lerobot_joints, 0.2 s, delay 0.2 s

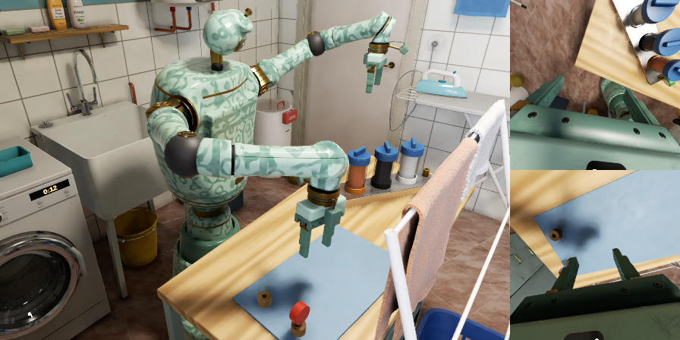R joints 110 45 -103 80 -121 109 22, 566 -322 989, -1 -9 -100, 38 92 -9, 63. L joints 142 60 -114 83 159 -135 71, 482 426 1168, 0 0 -100, 0 -100 0, 110. Torso joints 295. Base. Camera 779 -954 1539, -45 76 -47, 86 50 -1
{"right_j1.pos": 109.7, "right_j2.pos": 44.6, "right_j3.pos": -103.0, "right_j4.pos": 80.2, "right_j5.pos": -120.7, "right_j6.pos": 109.1, "right_j7.pos": 22.0, "right_grip.pos": 57, "left_j1.pos": 141.8, "left_j2.pos": 60.1, "left_j3.pos": -114.0, "left_j4.pos": 82.9, "left_j5.pos": 158.9, "left_j6.pos": -134.8, "left_j7.pos": 71.4, "left_grip.pos": 100, "t1.pos": 294.9, "forward.pos": 0.0, "left.pos": 0.0, "turn_left.pos": 0.0}

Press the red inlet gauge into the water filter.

{"right_j1.pos": 108.5, "right_j2.pos": 45.3, "right_j3.pos": -107.6, "right_j4.pos": 64.8, "right_j5.pos": -120.8, "right_j6.pos": 106.6, "right_j7.pos": 2.3, "right_grip.pos": 57, "left_j1.pos": 141.8, "left_j2.pos": 60.0, "left_j3.pos": -114.0, "left_j4.pos": 82.9, "left_j5.pos": 158.9, "left_j6.pos": -134.8, "left_j7.pos": 71.4, "left_grip.pos": 100, "t1.pos": 294.9, "forward.pos": 0.0, "left.pos": 0.1, "turn_left.pos": 0.0}
